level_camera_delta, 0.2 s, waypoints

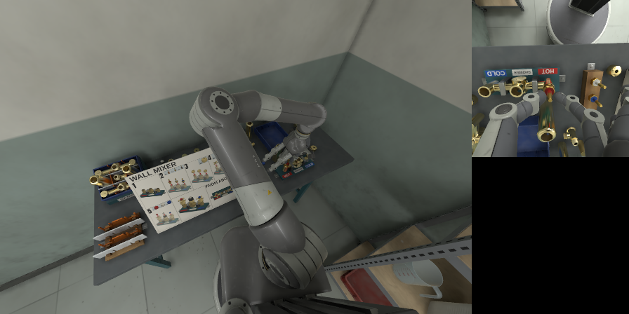R 263 694 497, -5 100 -2, -93 -6 -36, 15, tips 0 -20 176, 30 124 157, 0 18 178, -30 124 157. Camera 819, 0 80 59, 100 0 0

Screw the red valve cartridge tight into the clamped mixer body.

R501500500500465500500t500500499i500500500m500500500r500500500
